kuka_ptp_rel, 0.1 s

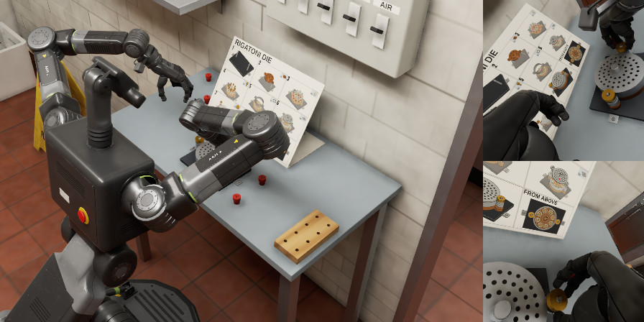R joints 125 20 -109 121 80 -95 135, 430 -78 77, 0 0 -100, 80 -59 0, 24, tips 9 27 123, 27 67 126, 5 64 125, -10 43 56, -22 42 51. L joints 141 65 -112 122 105 -59 14, 431 196 175, 0 -1 -100, -74 68 0, 56, tips 15 -11 124, 24 -82 125, 6 -82 125, -10 -40 66, -21 -39 60. Torso joints 187. Base. Camera -430 -1054 1245, 51 54 -67, 73 -68 0

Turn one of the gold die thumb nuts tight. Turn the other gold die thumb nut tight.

R: PTP_REL {A1 0.86, A2 2.25, A3 -0.49, A4 2.04, A5 -2.56, A6 3.64, A7 -6.06}
R: GRIP(45.8)
R: SET_thumb({thumb_x 2.0, thumb_y -3.4, thumb_z 0.5})
R: SET_index({index_x -0.5, index_y 2.3, index_z -0.5})
R: SET_middle({middle_x 0.4, middle_y 6.0, middle_z 0.1})
R: SET_little({little_x 0.5, little_y -1.1, little_z 1.2})
L: PTP_REL {A1 0.21, A2 -0.01, A3 0.14, A4 0.01, A5 0.14, A6 -0.19, A7 0.05}
L: GRIP(55.3)
SET_torso({t1 -1.1})
